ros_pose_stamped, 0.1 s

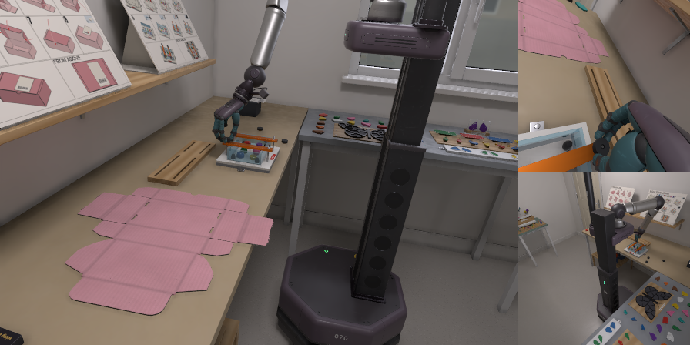R 508 110 864, -1 1 -100, 70 71 0, 18, tips 11 27 124, 24 59 125, 7 63 126, -10 40 60, -21 39 54. Base. Camera 187 1274 1294, 15 -90 -42, -98 -20 7
pose: {position: {x: 0.5082, y: 0.1096, z: 0.8641}, orientation: {x: -0.378, y: -0.926, z: -0.004, w: 0.009}}
gripper: {position: 0.0184}
thumb: {thumb_x: 0.0114, thumb_y: 0.0275, thumb_z: 0.1241}
index: {index_x: 0.0235, index_y: 0.0591, index_z: 0.1253}
middle: {middle_x: 0.0065, middle_y: 0.0626, middle_z: 0.1257}
ring: {ring_x: -0.0100, ring_y: 0.0402, ring_z: 0.0602}
little: {little_x: -0.0209, little_y: 0.0392, little_z: 0.0540}
base: {forward: 0.0000, left: 0.0000, turn_left: 0.000}

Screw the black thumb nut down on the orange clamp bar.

pose: {position: {x: 0.5105, y: 0.1091, z: 0.8654}, orientation: {x: -0.631, y: -0.776, z: -0.001, w: 0.003}}
gripper: {position: 0.0038}
thumb: {thumb_x: 0.0175, thumb_y: 0.0465, thumb_z: 0.1186}
index: {index_x: 0.0219, index_y: 0.0512, index_z: 0.1226}
middle: {middle_x: 0.0058, middle_y: 0.0530, middle_z: 0.1218}
ring: {ring_x: -0.0100, ring_y: 0.0413, ring_z: 0.0581}
little: {little_x: -0.0207, little_y: 0.0395, little_z: 0.0528}
base: {forward: -0.0002, left: 0.0000, turn_left: 0.000}
